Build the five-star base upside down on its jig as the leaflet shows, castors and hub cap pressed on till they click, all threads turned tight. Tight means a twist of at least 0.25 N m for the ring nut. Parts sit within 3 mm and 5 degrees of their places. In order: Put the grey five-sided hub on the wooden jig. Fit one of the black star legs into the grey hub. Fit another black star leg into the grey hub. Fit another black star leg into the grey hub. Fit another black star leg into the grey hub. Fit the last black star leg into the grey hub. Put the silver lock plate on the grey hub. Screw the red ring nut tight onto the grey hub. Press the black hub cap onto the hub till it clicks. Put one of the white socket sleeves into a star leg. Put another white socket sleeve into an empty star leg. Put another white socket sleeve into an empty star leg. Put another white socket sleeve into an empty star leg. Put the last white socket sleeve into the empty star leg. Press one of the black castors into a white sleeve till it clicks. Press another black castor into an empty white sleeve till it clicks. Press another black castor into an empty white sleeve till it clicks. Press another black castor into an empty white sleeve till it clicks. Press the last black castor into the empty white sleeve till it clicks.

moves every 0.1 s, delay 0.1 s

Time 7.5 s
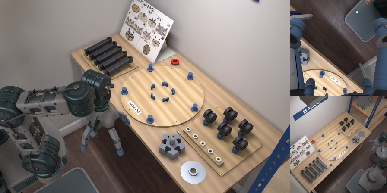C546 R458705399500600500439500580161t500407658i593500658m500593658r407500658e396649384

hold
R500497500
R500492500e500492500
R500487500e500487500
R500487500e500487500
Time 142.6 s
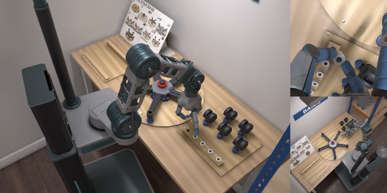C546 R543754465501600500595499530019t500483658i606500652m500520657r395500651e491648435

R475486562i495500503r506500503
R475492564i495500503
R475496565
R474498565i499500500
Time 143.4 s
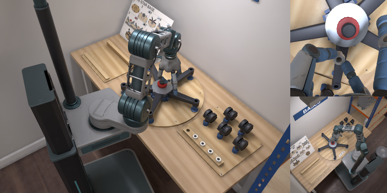C546 R522746518500600499595500530018t500483657i599500655m500520657r402500655e494649460

R475498564
R475499564
R475500564
R475503564
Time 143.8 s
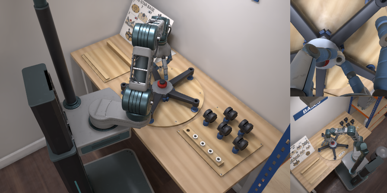C546 R512745545500600499595500530018t500483657i597500655m500520657r402500655e495653480

R477507559
R480511551
R485514538
R492515522
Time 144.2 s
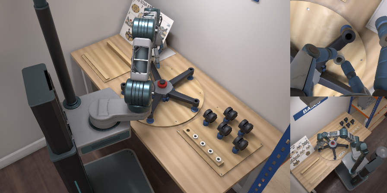C546 R502748570500600499595500530018t500483657i597500655m500520657r402500655e493661502

R497512509
Rt500506497m500490495
Rt500503499i502500500m500493497r499500500
R500500500i506500498m500494497r495500498
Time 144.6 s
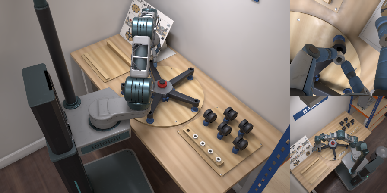C546 R499753576500600500595500530018t500483657i597500655m500520657r402500655e492664508

Rt500503499i508500497r493500497e501505498
Ri507500496r493500496
Ri505500497r494500497
hold
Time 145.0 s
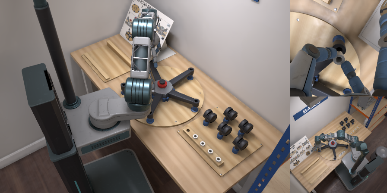C546 R499753576500600500595500530019t500482658i604500653m500520657r396500653e492665508

R500502500500500501500i503500498m500494498r497500498
R500505500500500503500
R500509500500500504500
R500511500
